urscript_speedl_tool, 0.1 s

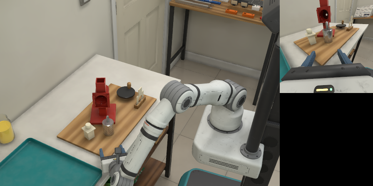R -119 1075 975, -25 25 94, 97 1 25, 75. Camera 1112, 0 62 79, 100 0 0

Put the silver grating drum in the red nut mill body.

speedl(in_tool([0.009, 0.026, 0.039, 0.13, 0.00, -0.03]), a=5)
rq_move(81)
